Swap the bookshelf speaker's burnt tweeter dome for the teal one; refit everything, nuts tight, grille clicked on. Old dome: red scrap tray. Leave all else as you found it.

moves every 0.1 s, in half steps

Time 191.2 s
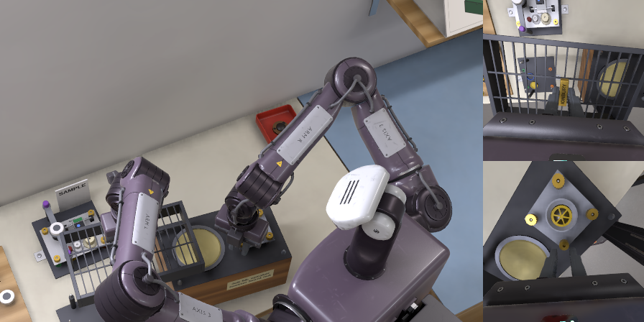C555 R519914469501600500591500459021e571816514 L459897459500600500594500534014e470807387

R529500514
R536498543
R523498544
R502498523
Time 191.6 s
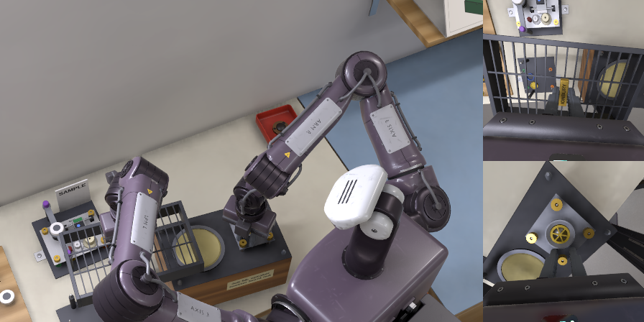C555 R524914476500600500591500458021e578815518 L459897460500600500594500534014e470807387

R479496489
R470498452
R482500449
R507500478
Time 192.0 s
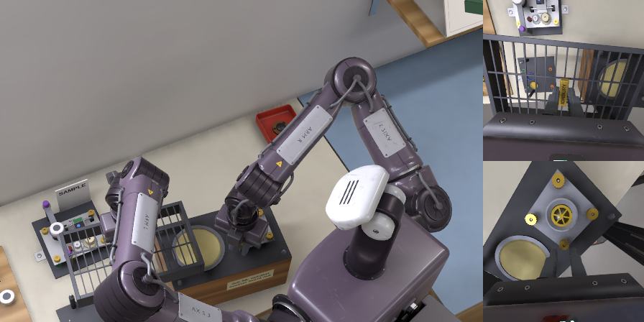C555 R519914469501600500591500459021e571816514 L459898459500600500594500534014e470807387

R529500514
R536498543e541494525
R524498542
R502498520
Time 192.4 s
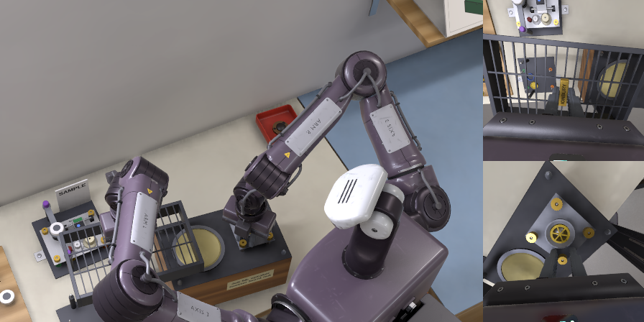C555 R524915476500600500591500458021e578815518 L459898460500600500594500534014e470807387

R485496492
R478498469
R489500467
R504500478
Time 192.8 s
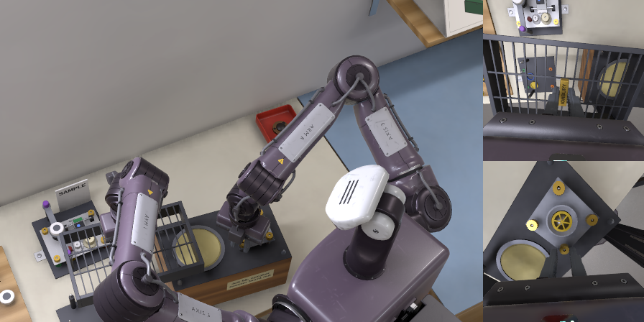C555 R520914471500600500591500458021e573815515 L459898459500600500594500534014e470807387

R518500500
R525498526
R519498534
R504498523
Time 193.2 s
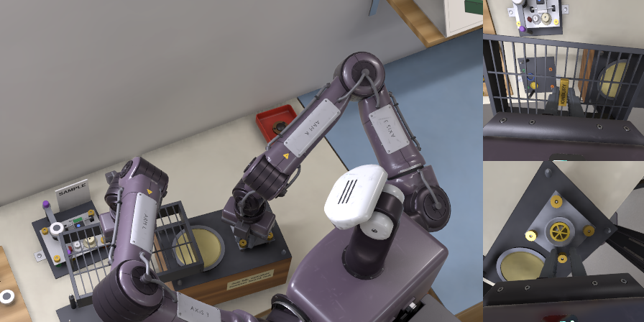C555 R523914475500600500591500458021e577816518 L459898459500600500594500534014e470807387

R489496499
R480498472
R488500465
R506500476e493496493
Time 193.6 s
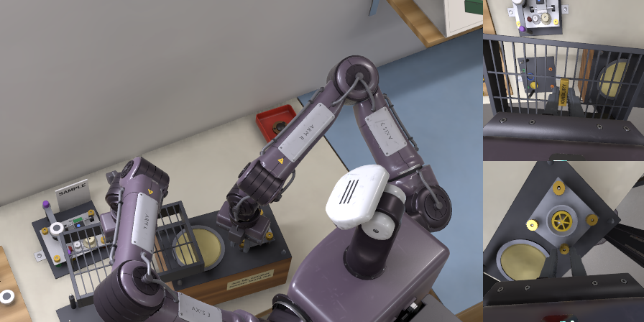C555 R520914471500600500591500458021e573816516 L459898459500600500594500534014e470807387

R518500500
R525498526
R519498534
R503498524
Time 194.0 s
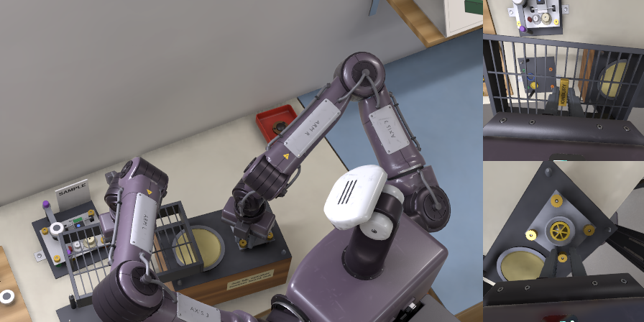C555 R523914475500600500591500458021e577815518 L459898459500600500594500534014e470807387

R490498501
R482498473
R488498468
R502500490
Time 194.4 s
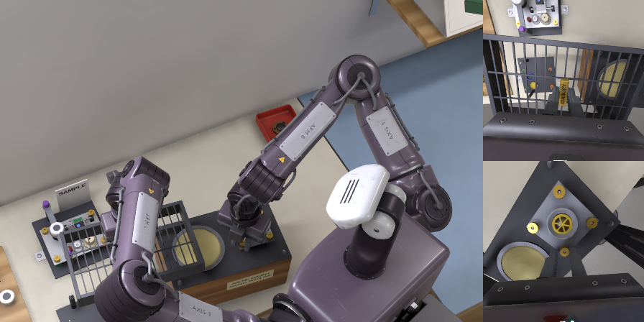C555 R521914472500600500591500459021e573816516 L459897459500600500594500534014e470807387

R511500503499476501500
R511498506499432501500e509484495
R508498503500428500500e503480489
R506498500500462500500
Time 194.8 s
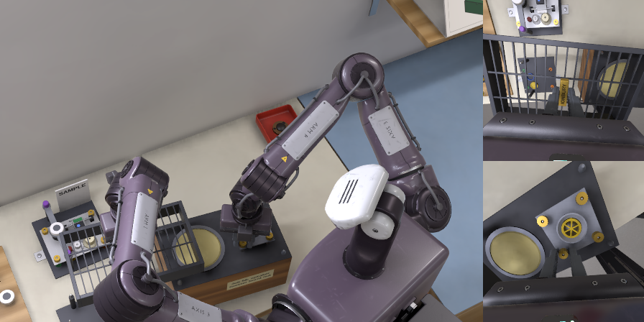C555 R522914473501600500600499497021e575813515 L459898459500600500594500534014e470807387

hold
hold
R503500500501502501479
hold
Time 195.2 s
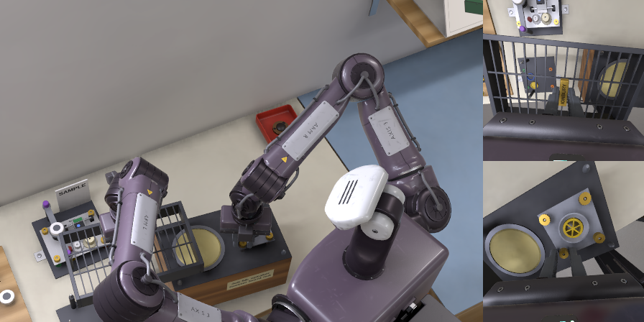C555 R522914473500600500600500498021e575813515 L459898459500600500594500534014e470807386

R504498499500500500500
R504498499
hold
hold
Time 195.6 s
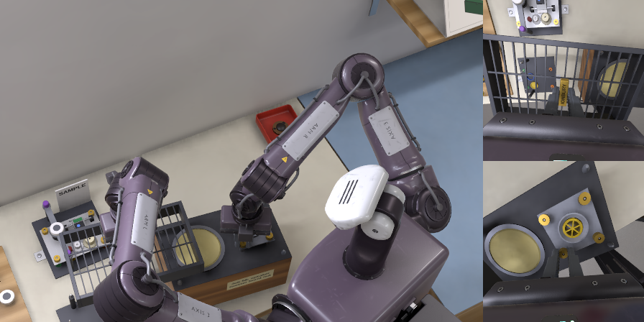C555 R522914473500600500600500498014e575813515 L459898459500600500594500534014e470807386

R503498500500524500500
R503498500500568500500
R503498500500598500500e496520514
R503498500500608500500
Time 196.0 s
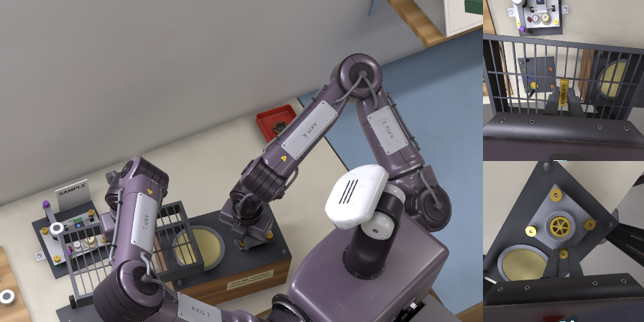C555 R522914473500600500585500447014e575816517 L459897459500600500594500534014e470807387

R504498499500586500500
R504498499500542500500
hold
hold
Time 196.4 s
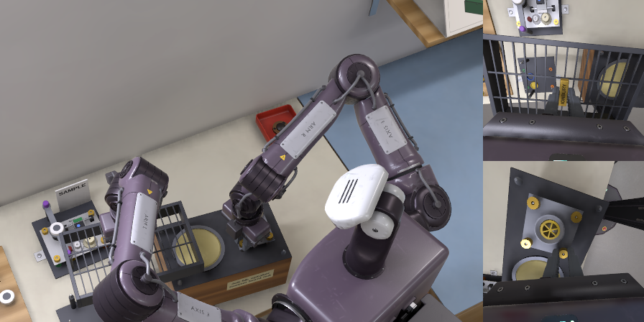C555 R522914473500600500568500426014e574818518 L459898459500600500594500534014e470807386

hold
hold
R504498499500504500510
R504498499500502500507
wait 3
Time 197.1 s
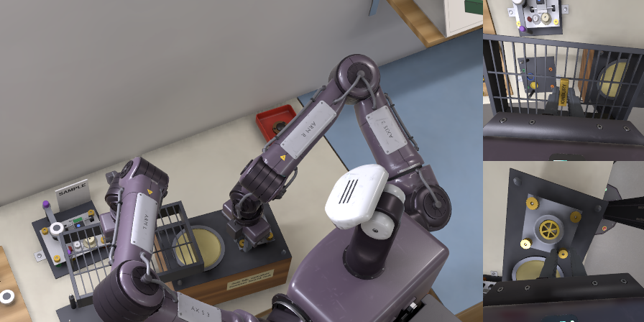C555 R522914473500600500567500426021e574818518 L459897459500600500594500534014e470807386

hold
R503492500
R503480500
R504470504500496500500
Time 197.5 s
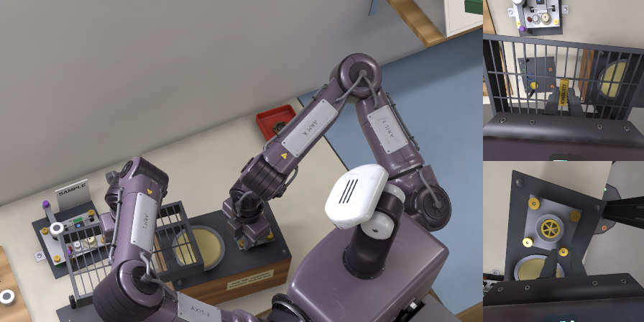C555 R522911473500600500567500426021e575817518 L459898459500600500594500534014e470807387

R509472510500490500500e520482501
R513480518500480500500e525484504
R517490525500470500500e526490509
R517496531500466500500e526494511
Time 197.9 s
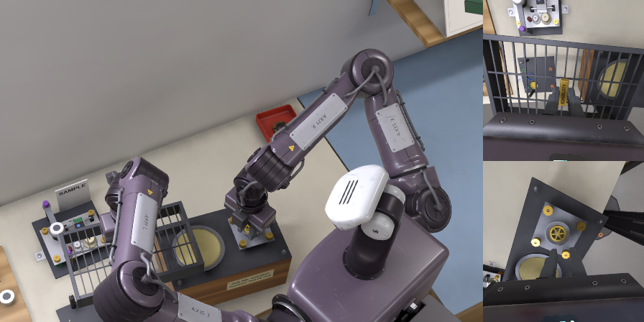C555 R524908478500600500579500439021e580814519 L459897459500600500594500534014e470807386

R518498532500464500500e526496511
R518500532501464501500e528496510
R518500532501464501500e526496509
R517498531500464500500e526496509
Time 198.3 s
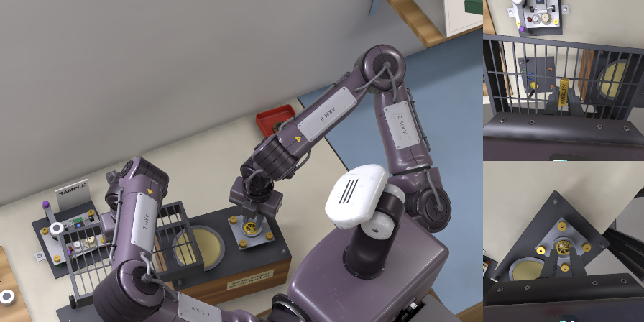C555 R527908485500600500593500463021e587813521 L459898459500600500594500534014e470807387

R517498531500466500500e525496507
R518498529500466500500
R518498529500464500500
R515502526500468500500
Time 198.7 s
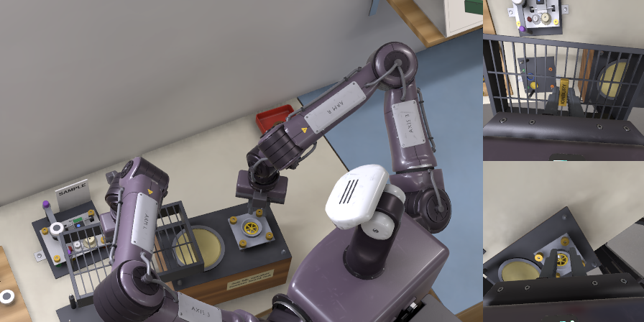C555 R530908491500600500599500487021e593812523 L459897459500600500594500534014e470807386

R513506521500478500500
R508506512500486500500
hold
hold
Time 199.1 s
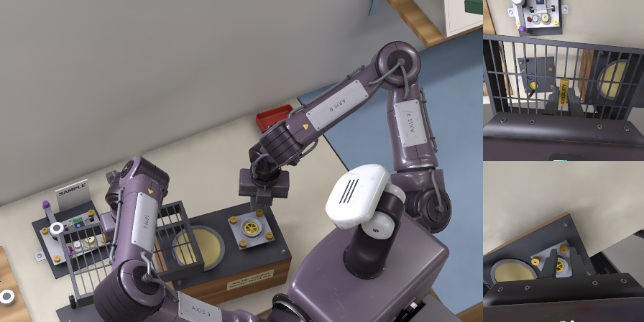C555 R531909494500600500600500499021e595812524 L459897459500600500594500534014e470807387

R503500497
hold
R504504499
R504514499
